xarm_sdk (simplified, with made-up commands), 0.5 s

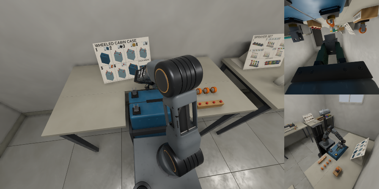R 462 -45 133, 2 -92 -38, 100 2 -1, 24. Base. Head -5 52. Camera 15 160 609, 61 -6 -79, -9 -100 0
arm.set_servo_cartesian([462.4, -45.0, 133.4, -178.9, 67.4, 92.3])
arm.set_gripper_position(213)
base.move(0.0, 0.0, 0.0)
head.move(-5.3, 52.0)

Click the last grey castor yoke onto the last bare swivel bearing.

arm.set_servo_cartesian([469.1, -100.4, 132.4, -178.8, 67.3, 87.8])
arm.set_gripper_position(0)
base.move(0.1, 0.0, 0.0)
head.move(-5.4, 52.0)
